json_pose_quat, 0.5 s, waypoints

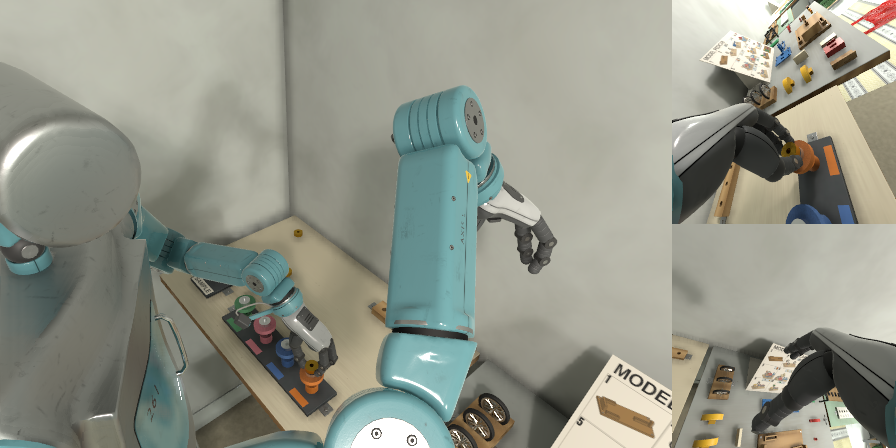R 552 -30 1295, 0 0 -100, 100 0 0, 96, tips 15 -12 123, 21 106 124, 4 106 125. L 367 173 886, 1 0 -100, -79 62 -1, 16, tips 21 -30 123, 24 -64 125, 5 -59 124. Base. Camera 261 -415 1670, 19 79 -59, 98 -22 3
{"right": {"position": [0.552, -0.030, 1.295], "rotation": [0.000, -0.707, -0.707, 0.001], "gripper": 0.096, "thumb": [0.015, -0.012, 0.123], "index": [0.021, 0.106, 0.124], "middle": [0.004, 0.106, 0.125]}, "left": {"position": [0.367, 0.173, 0.886], "rotation": [0.005, -0.439, 0.899, -0.002], "gripper": 0.016, "thumb": [0.021, -0.030, 0.123], "index": [0.024, -0.064, 0.125], "middle": [0.005, -0.059, 0.124]}, "base": [0.000, 0.000, 0.000]}

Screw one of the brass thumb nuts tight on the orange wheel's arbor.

{"left": {"gripper": 0.002, "thumb": [0.010, -0.056, 0.112], "index": [0.022, -0.048, 0.119], "middle": [0.006, -0.050, 0.120]}}
